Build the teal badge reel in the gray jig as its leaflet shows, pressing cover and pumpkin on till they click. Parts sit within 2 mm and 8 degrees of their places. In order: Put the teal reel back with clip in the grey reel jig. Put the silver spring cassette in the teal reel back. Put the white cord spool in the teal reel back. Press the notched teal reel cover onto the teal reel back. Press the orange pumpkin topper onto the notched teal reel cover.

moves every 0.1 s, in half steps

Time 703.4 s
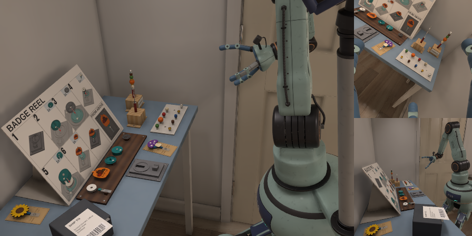C533 R540641544408538500503510599142t500418647i571541647m429541647e567556491

hold
B496500500
B489500500
B484500500
B488500500
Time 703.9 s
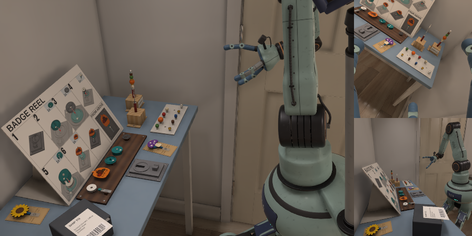C533 R545641545408538500503510599142t500418647i571541647m429541647e571556491

hold
hold
hold
hold
hold
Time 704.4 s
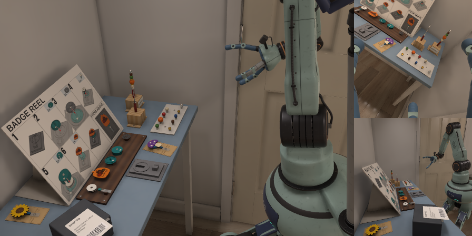C533 R545641545408538500504510599142t500418647i571541647m429541647e572556491

hold
hold
hold
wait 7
R491500496507498496500t500502500i498499500m502499500
R480502492514494493500t500512500i490494500m510494500
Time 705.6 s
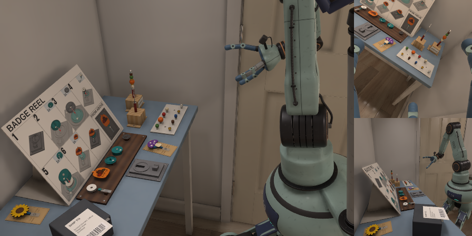C533 R544641544408539500503507600142t500419647i570540647m430541647e571556490

R468504485518492491500i490494500m510494500
R456506480521490489500t500510499i491495499m509495499
R445508474522490487500t500507499i491495499m509495499
R433510469524488486500t500506500i490495500m510495500
R424512464525486487500t500505500i489494500m511494500
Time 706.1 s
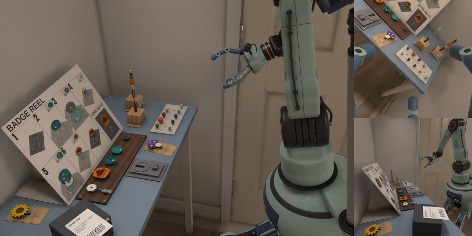C533 R531644538413549500493488599111t500435646i554531646m446531646e564554478

R418514461527486487500t500506500i489494500m511494500
R415516455528484484500t500507500i490494500m510494500
R415516455528482484500t500508500i490494499m510494499
R415518455528482484500t500509500i490494495m510494495
R416520457529480483500t500509500i490494491m510494491
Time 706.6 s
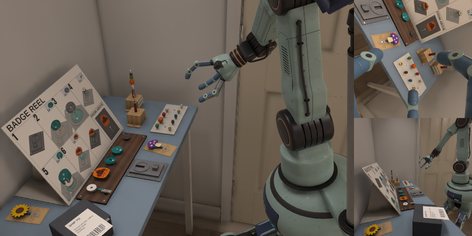C533 R508649527421562501474465590079t500446646i538522645m462522645e561553461

R415520455529478481500t500509500i488493487m512493487
R416520457527476482500t500512495i491495491m509494491
R416522457527476482500t500512492i496498495m504498495
R416526457527474482500t500512489i498499499m502499499
R413528456527472482500t500511491i499499499m501499499
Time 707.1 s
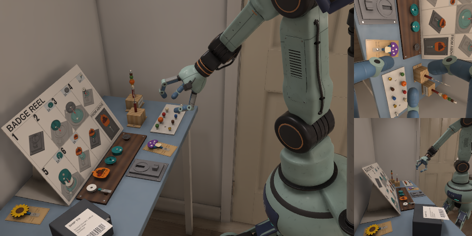C533 R485656515433575502447451569049t500464639i526515633m474515633e564553459

R416530457524472481500t500509498i492495496m508495496
R417530459524472481500t500496504i499499500m501500500
R420532462522472482500t500497501m499501501
R433528469517478485500t500500496
R448522477513482489500t500504495i499500500m500499500
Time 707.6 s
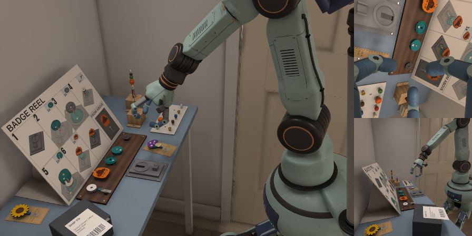C533 R464665505447584504424450542043t500468636i524514632m476514632e553555466

R457520481509484491500t500508495i490494494m510494494
R461520484509486491500t500502499i501501500m499500500
R461522484509486491500
R461522484507486492500
R462524486507486492500
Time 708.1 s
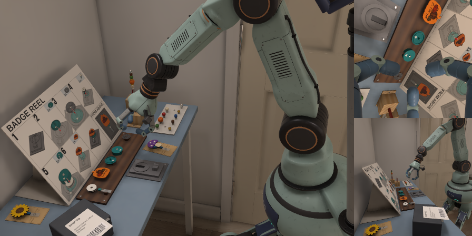C533 R454671501454589505415454527040t500472632i524514632m476514632e543559469

R462526486509484491500
R453532483510480488500
R447540484512476485500
R453542490512474485500
R462538495512476487500
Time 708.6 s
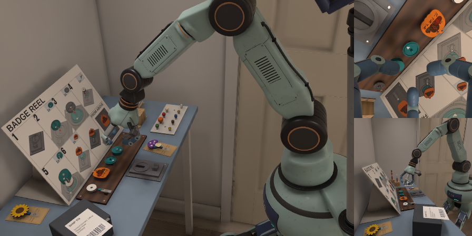C533 R441680497464593505407464504042t500471633i525515632m475514632e528567472

R470530499510478488500
R478524500507480487500
R485518501505480488500
R491512500506482490500
hold
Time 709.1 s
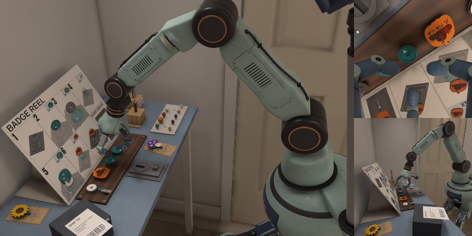C533 R436686497474596506405475484042t500471633i525515632m475514632e519574473

R500502500
R500500500500500500500
R500500500
R500502500
R499512503499500494500
R497522504496500488500
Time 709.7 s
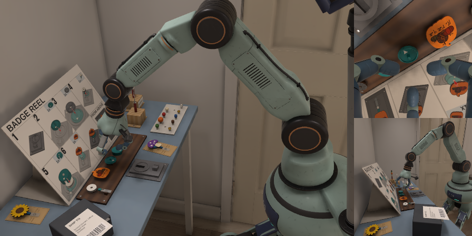C533 R436688497476597506404477483042t500471633i525515632m475514632e518576474

R496530504496500484500
R496532504495500482500
R496532504495500480500
R497532504495500480500
R498532501495500482500
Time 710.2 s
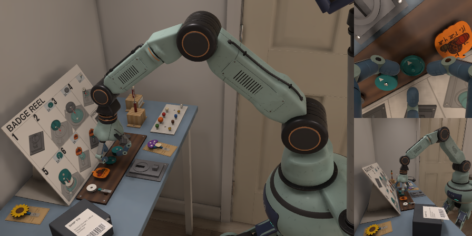C533 R435696498493600502402494483042t500471633i525515632m475514632e509585477

R498526501497500486500
R498518501498500492500
R498512501
R500506500
hold
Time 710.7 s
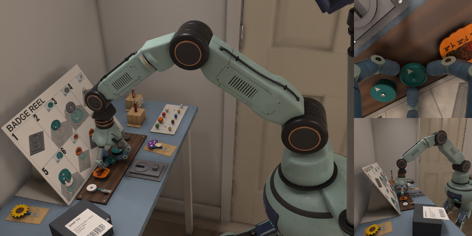C533 R435701499500600500401500484042t500471633i525515632m475514632e505591478

hold
hold
hold
Rt500505500i496497500m504498500
hold
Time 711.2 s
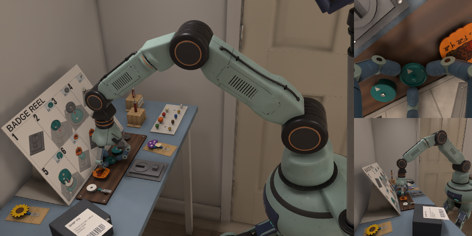C533 R435701499500600500401500484038t500474633i523514632m476513632e505590478

Ri496497500m504498500
Rt500498500i500500501m504498500
Rt500500499i497499499m503499499
Rt500502498i495497497m504498497
R500498500
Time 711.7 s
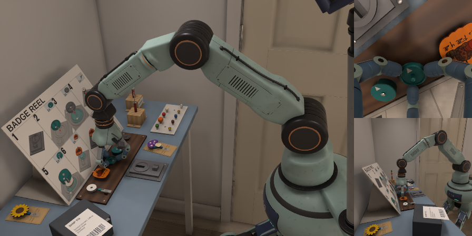C533 R435701498500600500401500484034t500475632i521512632m479512632e505590478

R500490500t500504499i495497498m504498498
R508476498m505497498
R520462495t500504498i494497497
R539460489t500504498i494496497
R562472485
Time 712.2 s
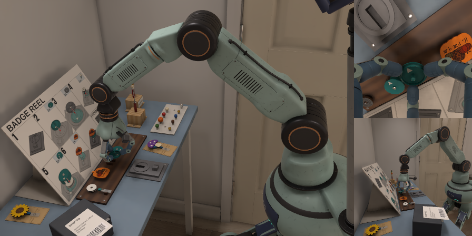C533 R442693497499600500401499484033t500475632i521513633m479512632e510584476

R575488480t500505498m506497497
R579502478m506496497
R571512480t500506497i493495496m507496496
R559518484
R541518488i492495496
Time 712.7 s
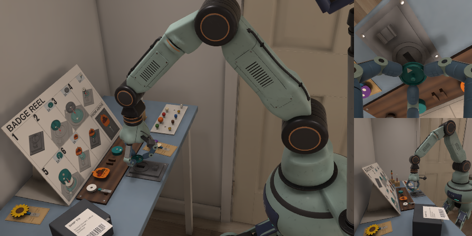C533 R461695492499600500401499483033t500475633i521513633m479512632e521573473

R521514494499502498500
R510508497
R503504501
hold
hold
R500500500
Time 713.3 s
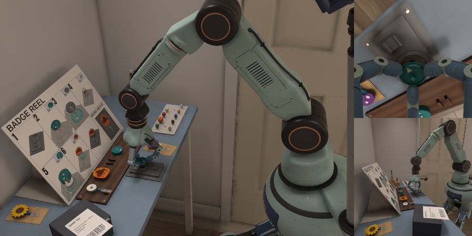C533 R463696491500600500401500484033t500475633i521513633m479512632e521572473

R500504500
R499512498499500498500
R497518499496500497500
R497516499
R500514500
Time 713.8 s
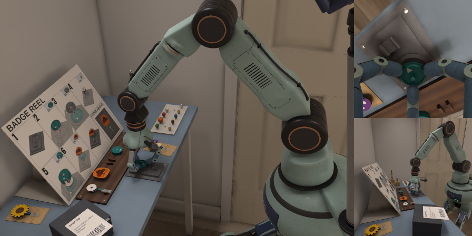C533 R462699491501600498401501484033t500475633i521513633m479512632e519574473

R502510499
R500506500
hold
hold
hold
R500498500t500503498i496497498m504498498
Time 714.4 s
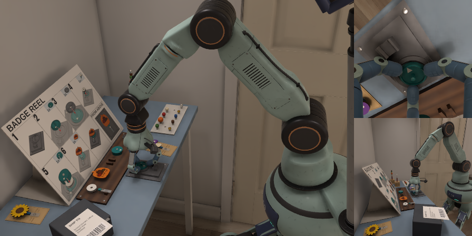C533 R462701491501600498401501484033t500475633i521513633m479512632e518575474

R500496500t500501500i499500500m501500500
R500492500t500498500i502501500m498501500
R499484503t500496500i503502500m497502500
R496470513502500504500t500497500
R490460530504500507500
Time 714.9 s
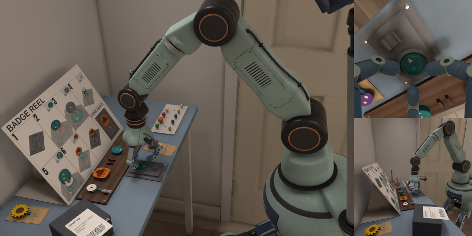C533 R461696493499600499401499484040t500472633i524514633m477514632e520573473

R480460555504500509500
R471468575507500510500
R465478587508500512500
R466486589509500513500
R466494589510500515500
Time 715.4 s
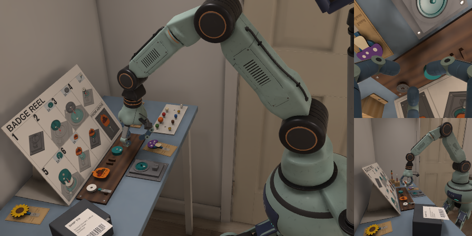C533 R453689515488599505402489484040t500472633i524515633m476514632e522573479

R466498589510500515500
R472504574509500513500
R480508557509500513500
R487508536508500512500
R494506519504500509500
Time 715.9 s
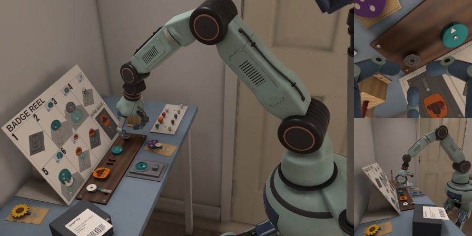C533 R447690531477597512404479483040t500472633i524515633m476514632e519577486

R497504508503500505500
hold
hold
hold
hold
R496512500496500493500t500503500i498498499m501499500
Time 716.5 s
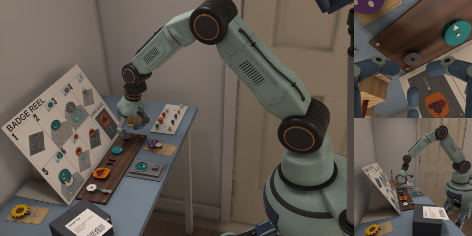C533 R446691531476596512404479482040t500472633i524514633m476514632e520577486

R491522500492500484500t500505498i495497497m504497498
R488528504489500479500t500502500i499499499m501499500
R488530504488500477500t500503499i497498499m503498499
R495530503488498477500t500504499i495497498m505497498
R496526502490500480500t500501501i499500501m501500501
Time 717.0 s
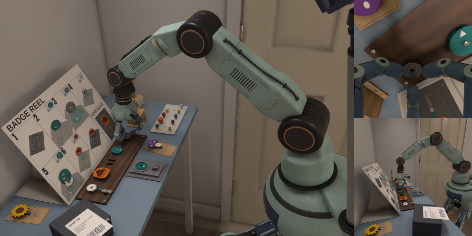C533 R445699532496600502401497483028t500478631i519511631m481511631e511589492

R498518501494500487500t500500501i499499500m502499500
R500512500t500498501i502501502m498501502
hold
hold
hold
Rt500506500i496498500m504498500
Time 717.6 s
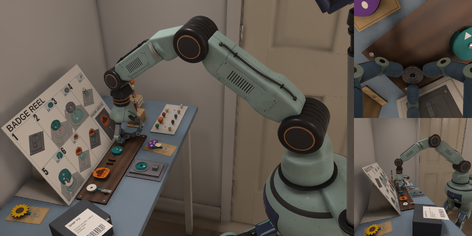C533 R445701532500600500401500483031t500476632i520512632m479512633e508593493

hold
Ri496498500m505498500
Rt500499500i499500500m501500500
Rt500501498i497498498m503498498
Rt500502498i496497497m505497497
R500498500
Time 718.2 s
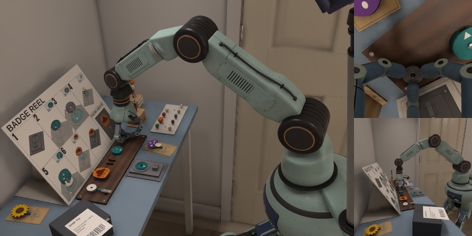C533 R445700532500600500401500483025t500480632i518510632m483510633e508593493

R500490500t500503498i495497497m505497497
R503476492t500504498i494497497
R509462478t500505497i493497496m506497496
R520462454m507496496
R530470427
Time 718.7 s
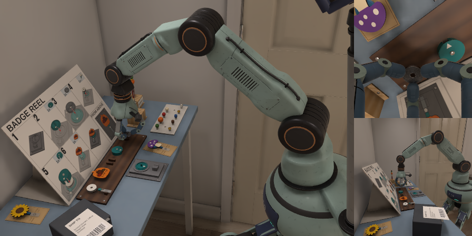C533 R448693524499600501401500483025t500480632i518510632m483510633e512586489

R539480409
R543490402
R543500402
R541508408
R533512423
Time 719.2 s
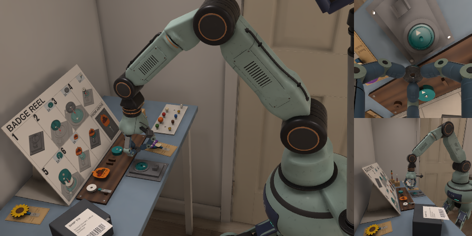C533 R459692499499600501401500483025t500480632i518510632m483510633e521574476

R527516437
R518514460
R511510477
R504506489
hold
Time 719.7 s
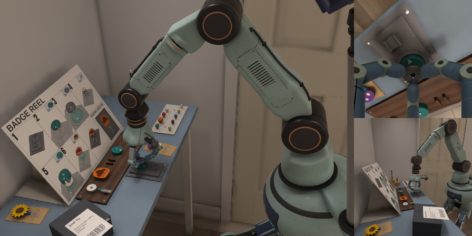C533 R462695490500600501401500483025t500480632i518510632m483510633e522572472

hold
hold
R501506502
R501512502
R500514500
R500514500
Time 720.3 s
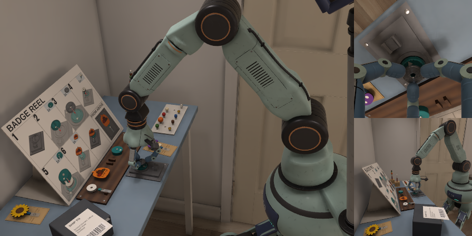C533 R462697491500600501401500483025t500480632i518510632m483510633e521573472

R500514500
R500512500
R500510500
R500508500
hold
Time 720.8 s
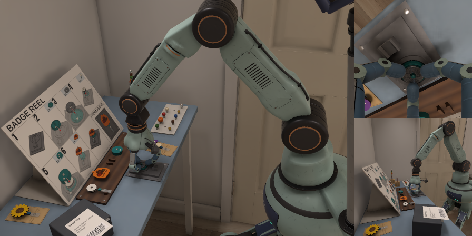C533 R462700491500600501401500483025t500480632i518510632m483510633e519574473

hold
hold
Rt500503499i496498498m504498498
R500498500t500501500i499500500m501500500
R500492500t500498500i502501500m498501500
R499484498501498502500t500496500i503502500m496502500
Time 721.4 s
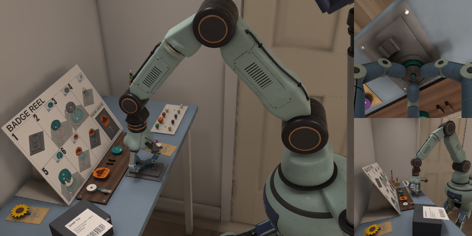C533 R462699491500600501401500483026t500479632i518510632m482511633e520574473

R489470492500496504500
R477458480499494507500
R454460463500490509500i501501500
R435468450501488511500
R426480441500488513500
